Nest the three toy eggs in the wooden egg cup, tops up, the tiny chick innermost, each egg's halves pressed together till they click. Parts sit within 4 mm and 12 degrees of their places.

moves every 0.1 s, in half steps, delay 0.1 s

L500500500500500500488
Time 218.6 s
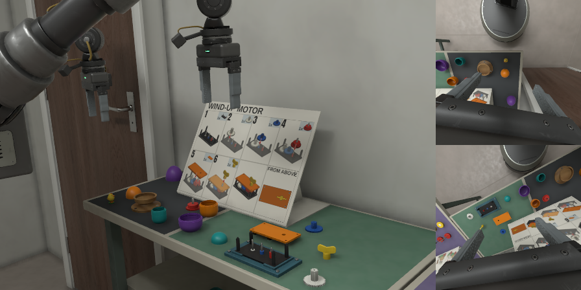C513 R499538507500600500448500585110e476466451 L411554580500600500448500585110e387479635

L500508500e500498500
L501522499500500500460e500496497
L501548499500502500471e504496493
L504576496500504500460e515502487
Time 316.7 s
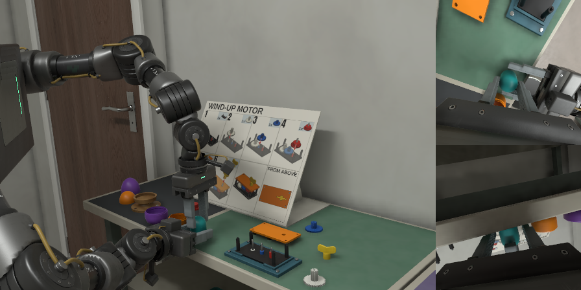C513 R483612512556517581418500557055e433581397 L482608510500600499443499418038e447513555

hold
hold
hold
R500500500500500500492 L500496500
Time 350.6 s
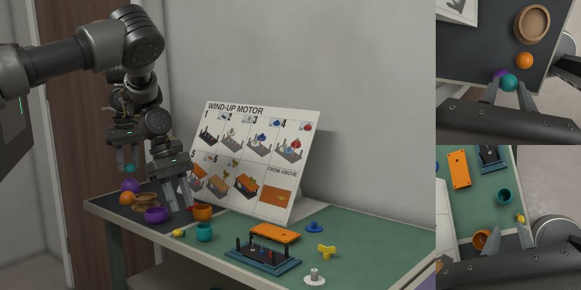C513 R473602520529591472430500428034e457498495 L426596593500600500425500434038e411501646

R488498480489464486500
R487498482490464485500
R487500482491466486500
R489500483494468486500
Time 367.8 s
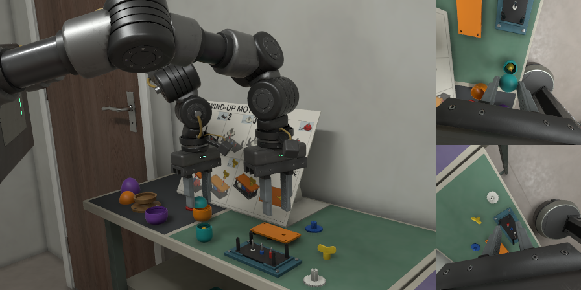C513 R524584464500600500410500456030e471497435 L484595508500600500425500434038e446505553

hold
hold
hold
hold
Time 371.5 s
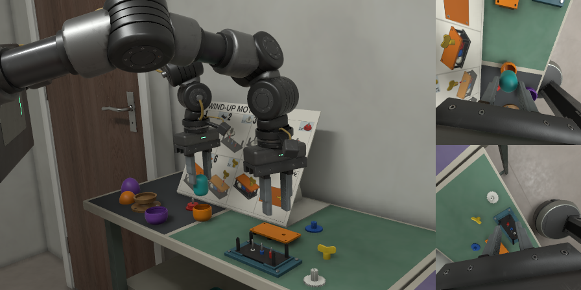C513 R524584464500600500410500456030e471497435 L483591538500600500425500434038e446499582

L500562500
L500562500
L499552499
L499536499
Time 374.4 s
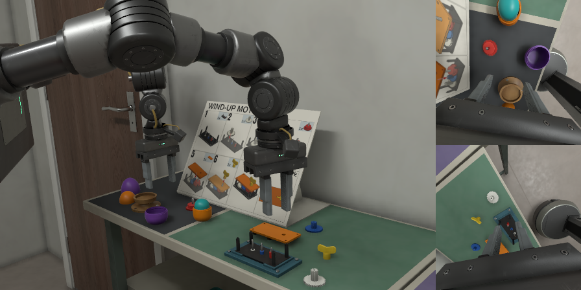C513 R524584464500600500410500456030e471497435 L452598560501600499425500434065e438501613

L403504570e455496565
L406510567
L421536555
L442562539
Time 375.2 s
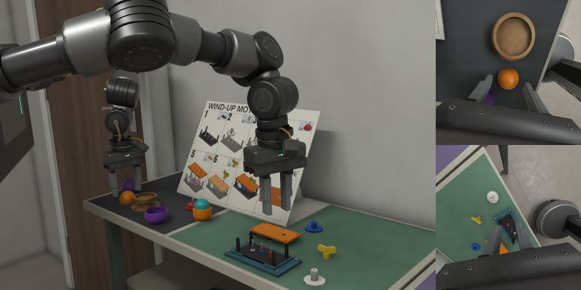C513 R524584464500600500410500456030e471497435 L426610579500600499425500434065e427512632

L500518500
L500506500
hold
hold
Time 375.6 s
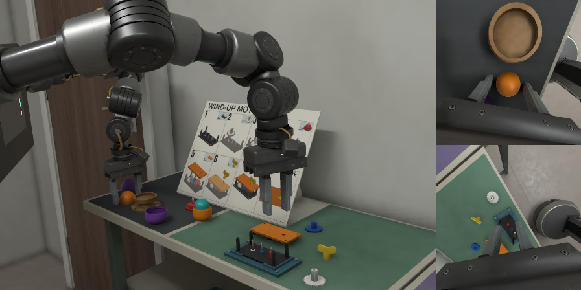C513 R524584464500600500410500456030e471497435 L426616579500600500425500434065e428517632

L500500500500500500474
L500500500
hold
hold
hold
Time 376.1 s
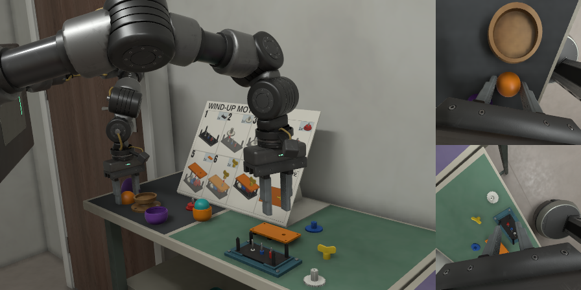C513 R524584464500600500410500456030e471497435 L426617579500600500425500434048e428517632

hold
L500492500
L500480500
L500456500
L501428499e493430499
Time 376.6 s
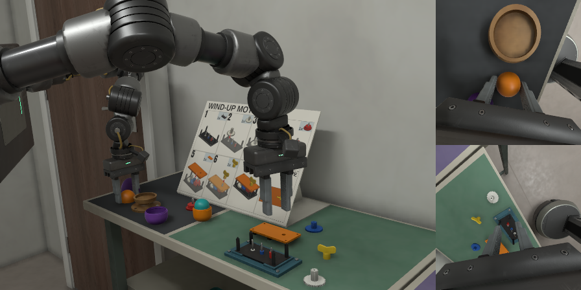C513 R524584464500600500410500456030e471497435 L426616579500600500425500434048e428516632

L515412487e497412489
L542414468
L569438450
L589466438
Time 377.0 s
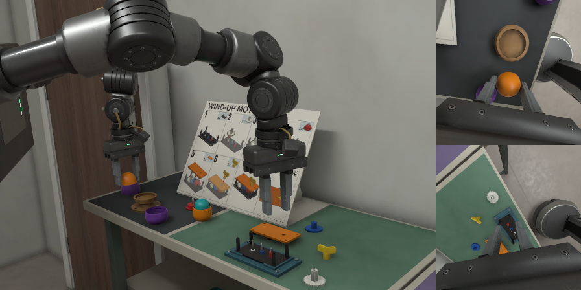C513 R523584464500600500410500456030e471497435 L429600577500600500425500434048e427501630

L597488433
L600496430
L598498428e543500419
L598500428e539500418
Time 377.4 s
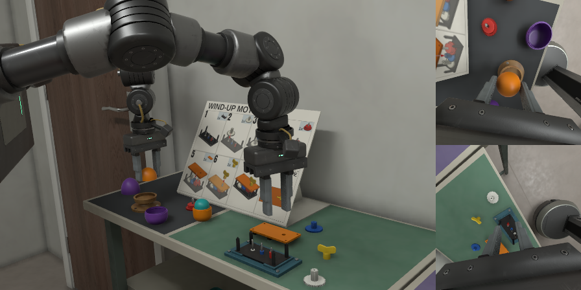C513 R524584464500600500410500456030e471497435 L447595564499600500425499434048e435498616

L600500430
L600500430
L597500433
L590500437
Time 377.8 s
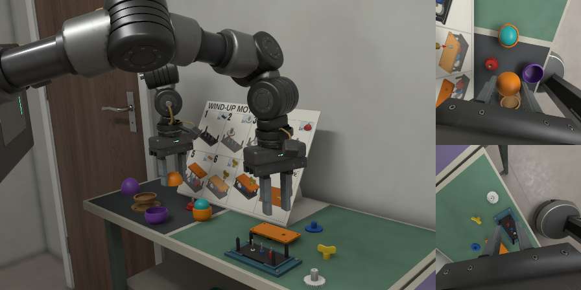C513 R524584464500600500410500456030e471497435 L467595549499600500425499434048e443499599

L572500450
L551500466
L530500481
hold
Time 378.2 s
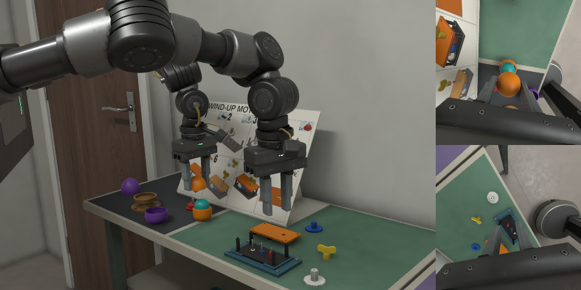C513 R524584464500600500410500456030e471497435 L482595539499600500425499434048e446501583

L503500500
hold
hold
L500512500
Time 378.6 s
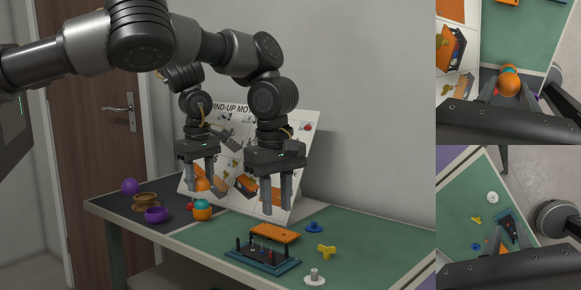C513 R524584464500600500410500456030e471497435 L483595538500600500425500434048e447501581

L500526500
L499544501
L499552501
L500548500
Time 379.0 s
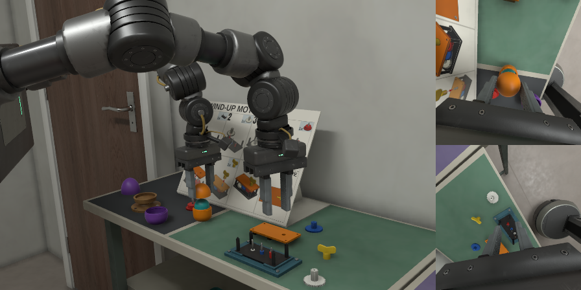C513 R524584464500600500410500456030e471497435 L483601538500600500425500434048e447505581

L500534500
L500522500
L500514500
L500510500
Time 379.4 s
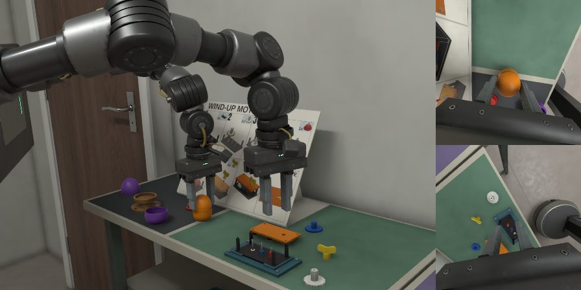C513 R524584464500600500410500456030e471497435 L483608538500600500425500434048e448510580

L500508500
hold
L500506500
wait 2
L500494500
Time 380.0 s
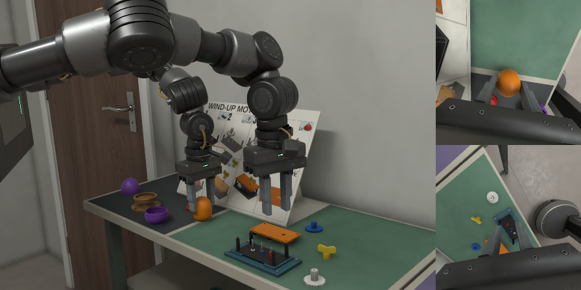C513 R523584464500600500410500456030e471497435 L483609538500600500425500434048e448511580

L499480501
L499452501
L492428500
L467420499
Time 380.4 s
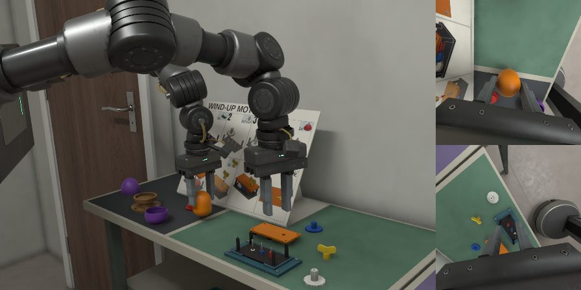C513 R524584464500600500410500456030e471497435 L483603538500600500425500434048e448508581

L439430499
L414452499e485456538
L400476497e486468537
L400492497
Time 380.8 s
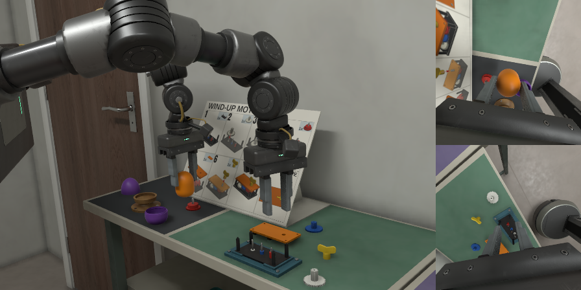C513 R524584464500600500410500456030e471497435 L470591538501600500425500434048e445498587

L409498498
L435500498
L458502500
L479502499
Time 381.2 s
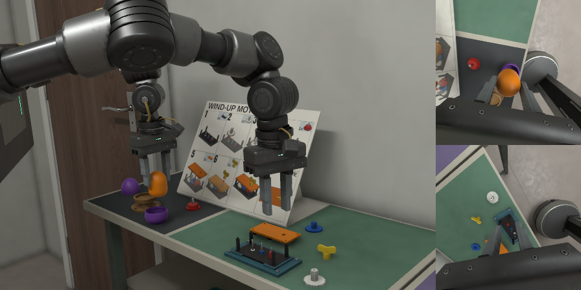C513 R523584464500600500410500456030e471497435 L455590537501600500425500434048e444495592

hold
L499500499
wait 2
L500512500
L500528500
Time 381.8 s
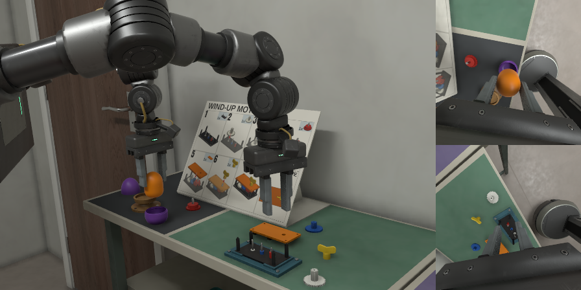C513 R524584464500600500410500456030e471497435 L453590537500600500425500434048e444496592

L500550500
L501562501
L501562501
L500552500
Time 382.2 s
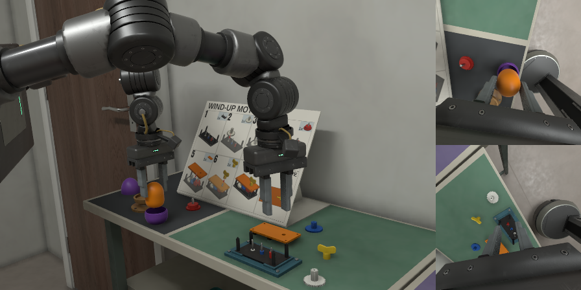C513 R524584464500600500410500456030e471497435 L453597537500600500425500434048e445502591

L499538499
L499524499
L499512501
hold
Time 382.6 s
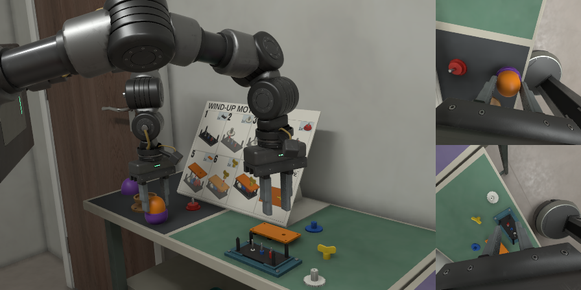C513 R524584464500600500410500456030e471497435 L453607537500600500425500434048e447509590

hold
hold
L500500500500500500515
L500500500500500500511
hold
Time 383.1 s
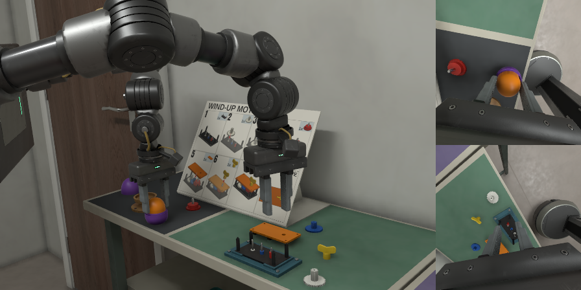C513 R524584464500600500410500456030e471497435 L453608537500600500425500434048e447509591

hold
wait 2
L499492499
L500480500
L496458507500500500504
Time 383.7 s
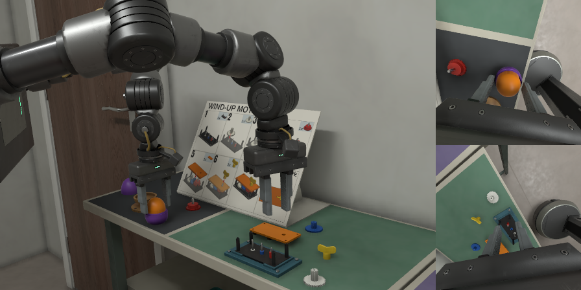C513 R524584464500600500410500456030e471497435 L453608537500600500425500434059e447509591

L492436520
L478438545500500500508
L463464578e470460577
L451490601500500500504
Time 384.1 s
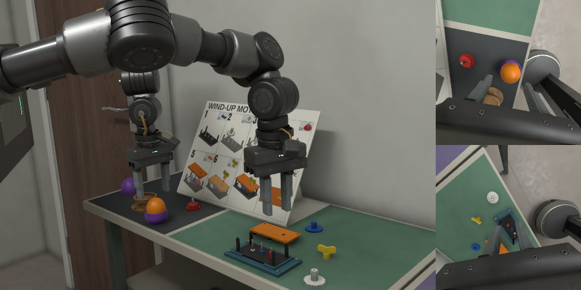C513 R524584464500600500410500456030e471497435 L451597541500600500425500434067e444501596

L447502611
L447506611499500501504
L447508611
L447508608501500501500
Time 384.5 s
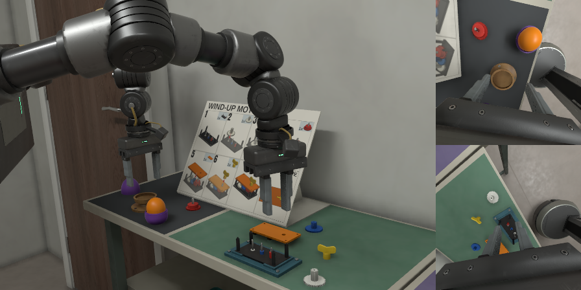C513 R524584464500600500410500456030e471497435 L443596559501600500425500434075e436499616

L447508608e427506597
L447508608e417506596
L449508609e403510599
L453524599e409526584
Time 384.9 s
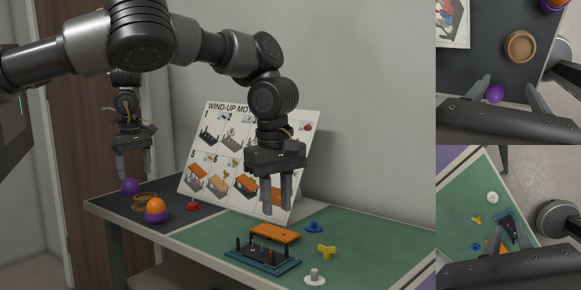C513 R524584464500600500410500456030e471497435 L433598581500600500425500434075e421501637

L463552578
L475570548
L490568521
L497558506
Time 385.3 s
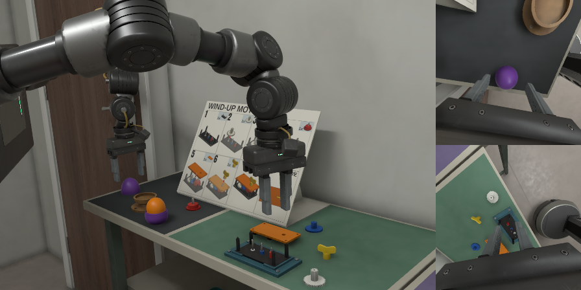C513 R523584464500600500410500456030e471497435 L424605599500600499425499434075e407509651

L501544499
L500528500
L500512500
hold
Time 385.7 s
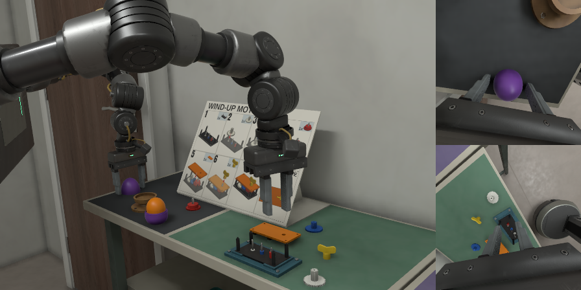C513 R524584464500600500410500456030e471497435 L424616601500600500425500434075e408517651

hold
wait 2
L500500500500500500475
hold
hold
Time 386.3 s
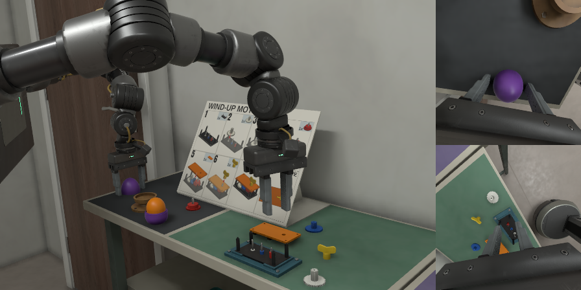C513 R524584464500600500410500456030e471497435 L424616601500600500425500434075e408517651

hold
hold
hold
L499492499
L499480499
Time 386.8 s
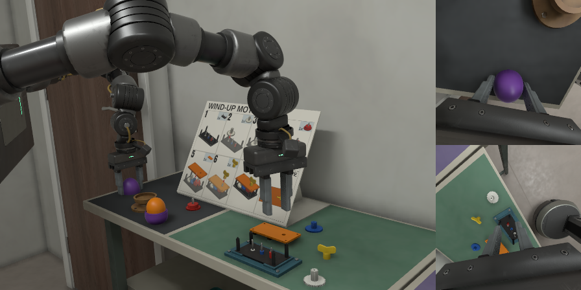C513 R524584464500600500410500456030e471497435 L424616601500600500425500434058e408517651

L500454500
L500424500e486440506
L506408486e499426493
L518408462e527422467
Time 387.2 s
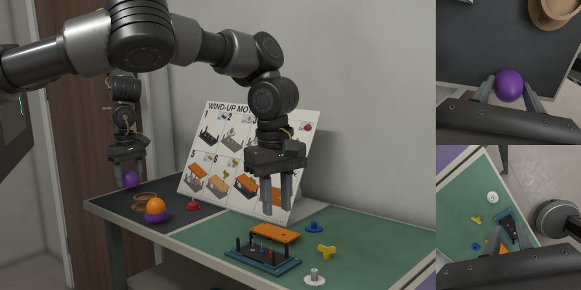C513 R524584464500600500410500456030e471497435 L424610601500600500425500434058e406511652

L532430430e560436441
L546458405e587458420
L553484392e597478404
L553496389e592488397
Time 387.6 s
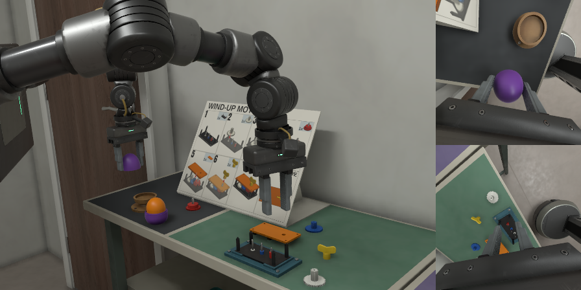C513 R523584464500600500410500456030e471497435 L428594592500600500425500434058e416498642

L553500389e582494396
L551498388e573496395
L553498389e563496396
L553500389
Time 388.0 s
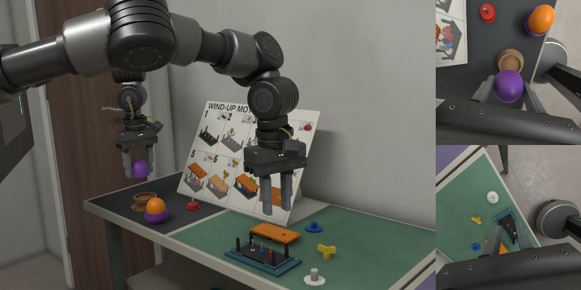C513 R524584464500600500410500456030e471497435 L440593567499600500425500434058e433496620

L551500393
L546500399
L537498419
L525498443
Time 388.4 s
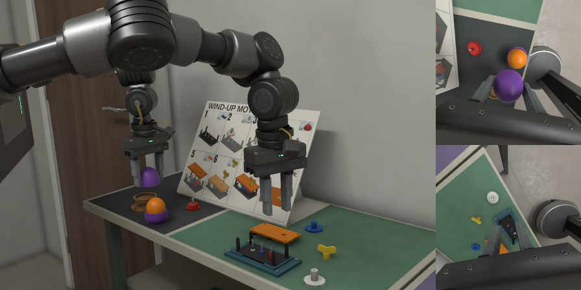C513 R524584464500600500410500456030e471497435 L450593545499600500425500434058e442497599

L515498470
L506500489
hold
hold
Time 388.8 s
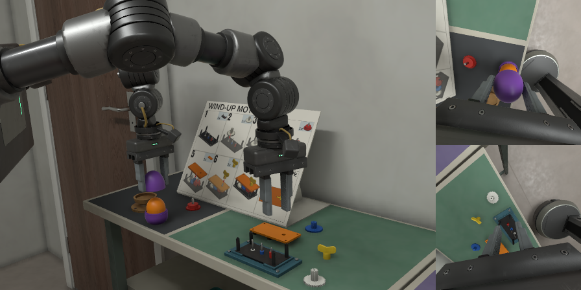C513 R524584464500600500410500456030e471497435 L453593537500600500425500434058e444498592

L500500500
L500502500
L500514500
L500528500
L500548500
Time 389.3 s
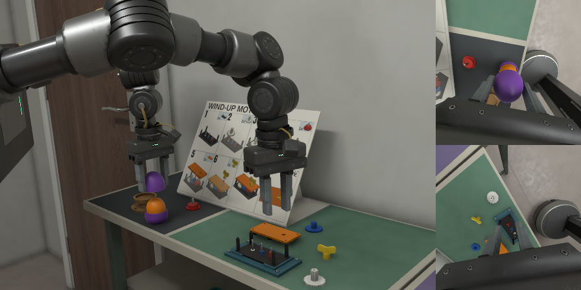C513 R524584464500600500410500456030e471497435 L453594537500600500425500434058e444498592

L503560500
L500556500
L500542500
L500526500
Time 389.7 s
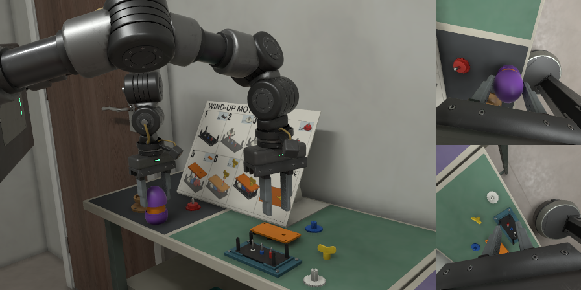C513 R524584464500600500410500456030e471497435 L453605537499600500425500434058e446507590

L497518500e501506496
L500512500
L500508500
L500506500
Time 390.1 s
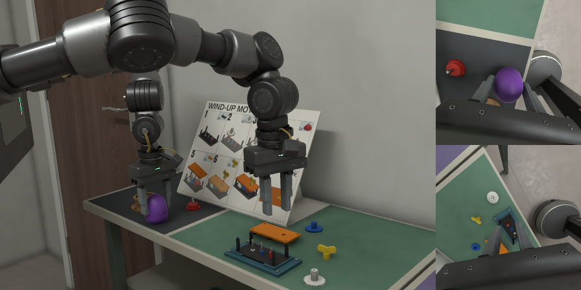C513 R524584464500600500410500456030e471497435 L453609537500600500425500434058e447509590

L500504500
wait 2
L500492500
L500478500
L500448500
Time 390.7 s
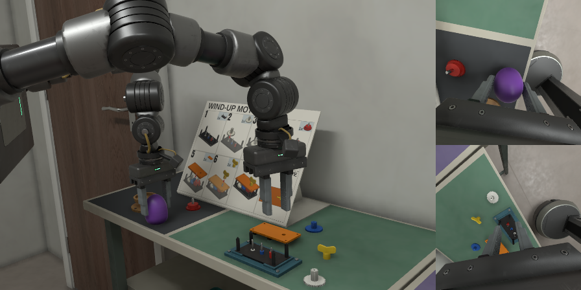C513 R523584464500600500410500456030e471497435 L453609537500600500425500434058e447509590

L497426506
L488416527
L475424554
L464448580
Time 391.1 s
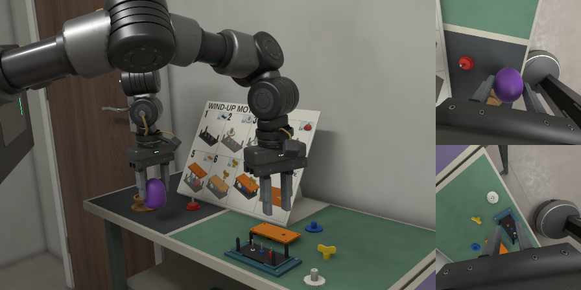C513 R524584464500600500410500456030e471497435 L453598538500600500425500434058e444500593

L460474595
L459492597e460488592
L464498585e461492580
L472500560500500500500e469496557
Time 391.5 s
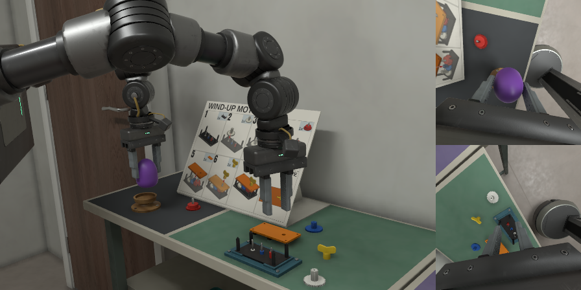C513 R524584464500600500410500456030e471497435 L446589554500600500425500434058e437494611

L482502538
L492500517
hold
L500498500
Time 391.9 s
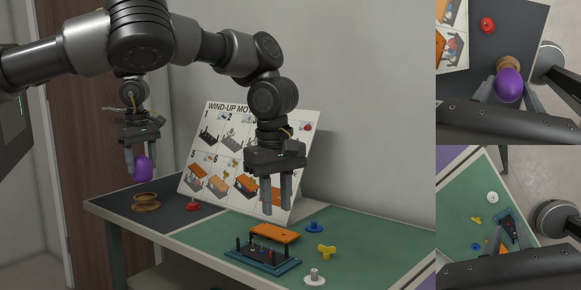C513 R523584464500600500410500456030e471497435 L442589565500600499425500434058e432494620

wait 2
L500500500
L500504500
L500516500
L500532500
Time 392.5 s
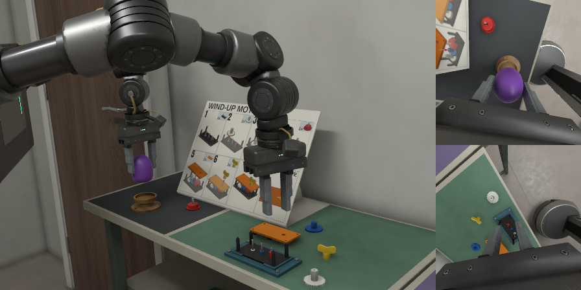C513 R524584464500600500410500456030e471497435 L441589565500600500425500434058e432494620

L500552500
L503558500
L500548500
L500528500
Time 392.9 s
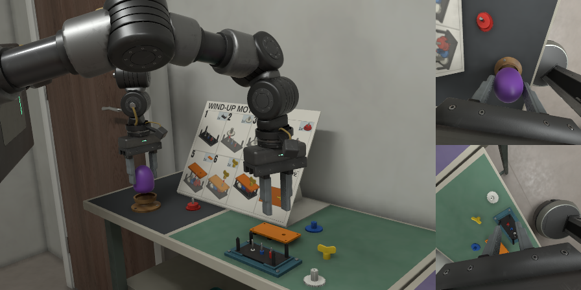C513 R524584464500600500410500456030e471497435 L442598565500600500425500434058e435501619

hold
L500502500
hold
hold
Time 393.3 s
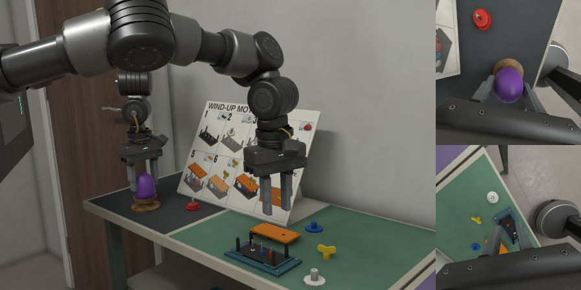C513 R524584464500600500410500456030e471497435 L442602565500600500425500434058e435504619

L500502500
L499502499500500500517
L499502499
hold
hold
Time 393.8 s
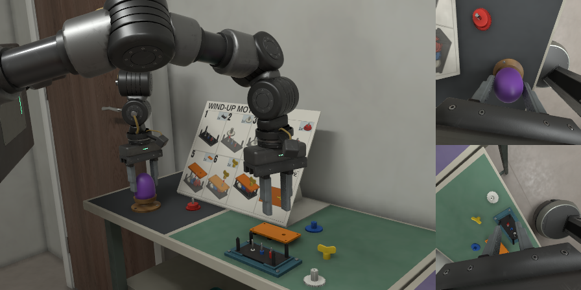C513 R524584464500600500410500456030e471497435 L442602565500600500425500434058e436505619

hold
hold
L500498500
L500488500
L500474500
